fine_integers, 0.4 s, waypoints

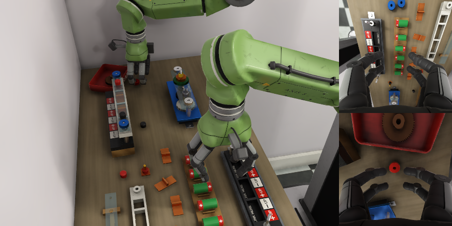R 542 -356 22, 0 0 -100, -27 -96 0, 32, tips 18 -24 130, 18 24 130, -18 24 130, -18 -24 130. L 426 165 150, 0 0 -100, 100 0 0, 55, tips 18 36 146, 18 -36 146, -18 -36 147, -18 36 146. Base. Camera 587 585 683, -11 -74 -66, -98 17 -3
54191,-35573,2243,-31126,4215,34,3229,1849,-2429,13045,1842,2400,13027,-1842,2377,13049,-1842,-2365,13044,42633,16455,15033,-22210,-22174,3,5543,1844,3573,14630,1842,-3570,14647,-1842,-3563,14650,-1842,3574,14647,0,0,0

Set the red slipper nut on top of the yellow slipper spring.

54110,-35366,-31,-31122,4222,36,3222,1848,-2449,13040,1842,2393,13035,-1842,2356,13045,-1842,-2346,13041,42640,16455,15036,-22217,-22181,16,5531,1844,3540,14632,1842,-3574,14651,-1842,-3596,14654,-1842,3577,14651,3,-9,-3
